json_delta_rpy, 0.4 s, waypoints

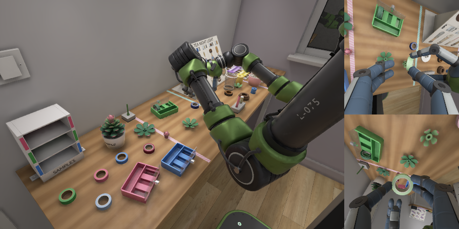R 525 -131 950, 5 63 -77, -91 -29 -30, 38, tips 0 -27 145, 12 27 146, -12 28 146. L 519 -72 990, 21 -37 -91, 1 -93 38, 31, tips 0 24 146, 12 -24 147, -12 -23 147. Base. Camera 131 523 1354, 52 -62 -58, -75 -66 4

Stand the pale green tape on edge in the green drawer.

{"right": {"position": {"x": -15.0, "y": 10.8, "z": 0.0}, "rotation": {"roll": 7.1, "pitch": 1.3, "yaw": -0.8}, "grip": 0.18, "thumb": {"thumb_x": 0.0, "thumb_y": 10.1, "thumb_z": -2.5}, "index": {"index_x": 0.0, "index_y": -8.6, "index_z": -2.0}, "middle": {"middle_x": 0.0, "middle_y": -9.9, "middle_z": -2.0}}, "left": {"position": {"x": -23.2, "y": -10.0, "z": 6.0}, "rotation": {"roll": -6.8, "pitch": 2.1, "yaw": 1.6}, "grip": 0.25, "thumb": {"thumb_x": 0.0, "thumb_y": -0.5, "thumb_z": 0.0}, "index": {"index_x": 0.0, "index_y": -0.1, "index_z": -0.1}, "middle": {"middle_x": 0.0, "middle_y": 0.6, "middle_z": -0.1}}}
